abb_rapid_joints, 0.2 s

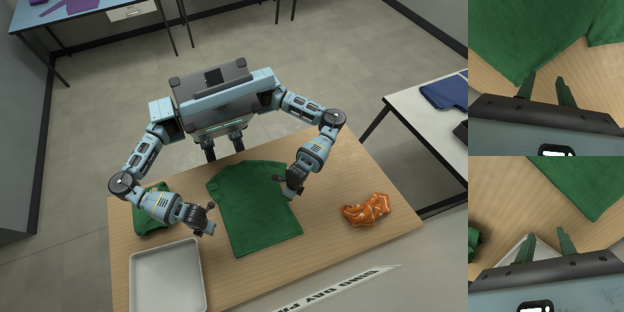R joints 121 44 -97 99 -93 82 -88, 544 -229 122, 9 1 -100, 60 80 6, 43. L joints 116 42 -90 103 -95 88 -81, 522 197 128, 7 0 -100, -60 80 -4, 41. Torso joints 394. Base. Camera 777 -97 1131, -48 10 -87, 32 94 -7
T_ROB_R: MoveAbsJ [121.0,44.3,-97.2,99.4,-92.6,81.6,-87.8], vmax, fine, tool0;
T_ROB_R: g_MoveTo 42.8;
T_ROB_L: MoveAbsJ [116.3,41.8,-89.7,103.3,-94.9,87.9,-81.4], vmax, fine, tool0;
T_ROB_L: g_MoveTo 40.6;
Set_torso [394.3];
Set_base [0.0,0.0,0.0];

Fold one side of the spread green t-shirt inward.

T_ROB_R: MoveAbsJ [120.2,40.6,-97.1,95.2,-92.8,81.1,-92.9], vmax, fine, tool0;
T_ROB_L: MoveAbsJ [115.8,39.6,-89.5,106.8,-94.3,88.4,-80.5], vmax, fine, tool0;
Set_base [0.0,0.2,0.0];
